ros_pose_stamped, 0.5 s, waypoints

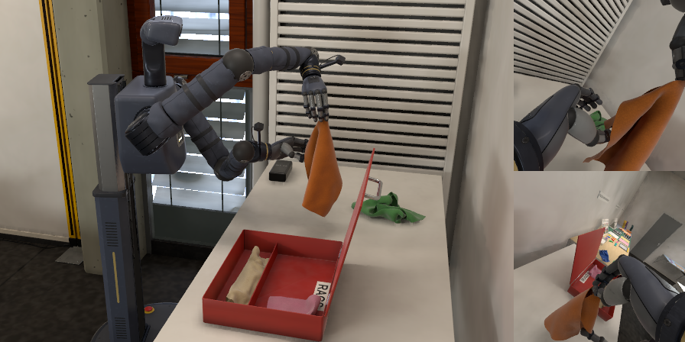R 591 -89 1202, 19 -27 -95, 1 -96 27, 0, tips 16 42 123, 21 54 125, 4 52 124, -12 48 122, -27 51 109. L 556 -24 1054, 92 -28 -27, -34 -92 -20, 54, tips 15 -12 124, 21 -82 126, 4 -81 126, -13 -82 121, -28 -84 109. Base. Camera 482 -1882 1747, -5 92 -38, 100 6 0
right_pose: {position: {x: 0.5915, y: -0.0887, z: 1.2025}, orientation: {x: 0.986, y: 0.020, z: 0.092, w: 0.137}}
right_gripper: {position: 0.0000}
right_thumb: {thumb_x: 0.0157, thumb_y: 0.0421, thumb_z: 0.1225}
right_index: {index_x: 0.0207, index_y: 0.0540, index_z: 0.1253}
right_middle: {middle_x: 0.0043, middle_y: 0.0524, middle_z: 0.1244}
right_ring: {ring_x: -0.0125, ring_y: 0.0482, ring_z: 0.1217}
right_little: {little_x: -0.0274, little_y: 0.0506, little_z: 0.1094}
left_pose: {position: {x: 0.5564, y: -0.0244, z: 1.0543}, orientation: {x: 0.772, y: -0.199, z: 0.603, w: 0.027}}
left_gripper: {position: 0.0543}
left_thumb: {thumb_x: 0.0151, thumb_y: -0.0123, thumb_z: 0.1241}
left_index: {index_x: 0.0210, index_y: -0.0819, index_z: 0.1257}
left_middle: {middle_x: 0.0040, middle_y: -0.0814, middle_z: 0.1256}
left_ring: {ring_x: -0.0127, ring_y: -0.0821, ring_z: 0.1214}
left_little: {little_x: -0.0275, little_y: -0.0840, little_z: 0.1089}
base: {forward: 0.0000, left: 0.0000, turn_left: 0.000}

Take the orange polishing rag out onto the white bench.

right_pose: {position: {x: 0.5914, y: -0.0890, z: 1.2023}, orientation: {x: 0.986, y: 0.020, z: 0.092, w: 0.137}}
right_thumb: {thumb_x: 0.0170, thumb_y: 0.0563, thumb_z: 0.1164}
right_index: {index_x: 0.0200, index_y: 0.0434, index_z: 0.1211}
right_middle: {middle_x: 0.0047, middle_y: 0.0484, middle_z: 0.1227}
right_ring: {ring_x: -0.0125, ring_y: 0.0481, ring_z: 0.1217}
right_little: {little_x: -0.0271, little_y: 0.0515, little_z: 0.1094}
left_pose: {position: {x: 0.5629, y: -0.0398, z: 1.0546}, orientation: {x: 0.778, y: -0.185, z: 0.600, w: 0.014}}
left_gripper: {position: 0.0547}
left_thumb: {thumb_x: 0.0151, thumb_y: -0.0118, thumb_z: 0.1250}
left_index: {index_x: 0.0210, index_y: -0.0820, index_z: 0.1258}
left_ring: {ring_x: -0.0127, ring_y: -0.0815, ring_z: 0.1213}
left_little: {little_x: -0.0277, little_y: -0.0834, little_z: 0.1088}
